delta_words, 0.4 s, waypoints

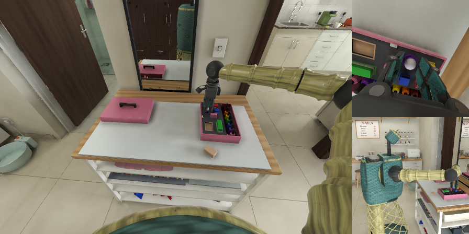R 191 523 655, 0 100 -1, 10 1 100, 41. Base. Head -7 43. Camera 617, 0 68 73, 100 0 0

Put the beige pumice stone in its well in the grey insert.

R left 2 up 30 near 35 cw 5 open 17 B500500500
